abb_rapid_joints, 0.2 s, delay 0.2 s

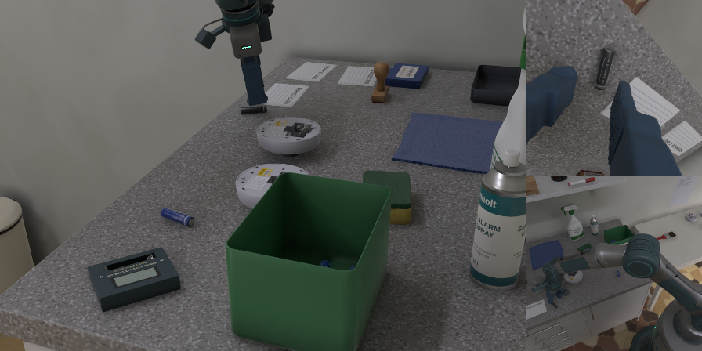R joints -8 43 80 18 43 15, 727 154 57, 23 25 -94, 28 91 31, 36. Torso joints 176. Camera 307 -896 443, 34 82 -45, 92 -39 -3
MoveAbsJ [-8.2,42.9,79.9,18.4,42.7,14.9], vmax, fine, tool0;
g_MoveTo 36.5;
Set_torso [176.2];

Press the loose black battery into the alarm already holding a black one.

MoveAbsJ [-7.9,44.4,77.7,20.1,45.8,10.7], vmax, fine, tool0;
